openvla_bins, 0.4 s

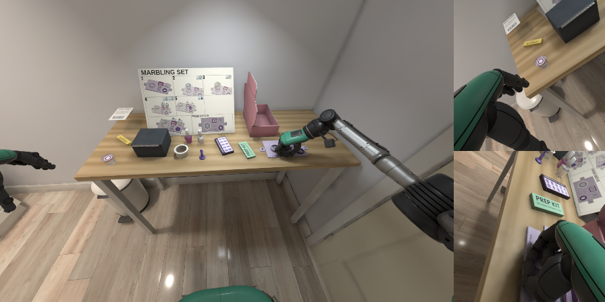R 247 22 663, -5 70 71, -98 -17 9, 0, tips 17 39 106, 19 51 107, 6 44 65, -10 41 58, -22 40 53. L -485 82 374, -2 71 70, 10 70 -71, 96, tips 15 12 123, 21 -106 124, 4 -106 125, -13 -107 122, -28 -104 102. Base. Head -6 33. Camera 481, 2 -71 -70

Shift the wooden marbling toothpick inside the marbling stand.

128 120 120 128 128 128 0 128 128 128 128 128 128 128 129 126 128 128 128 128 128 127 128 128 128 128 128 128 255 128 128 128 128 128 128 128 128 128 128 128 128 128 128 128 128 128 128 128 128
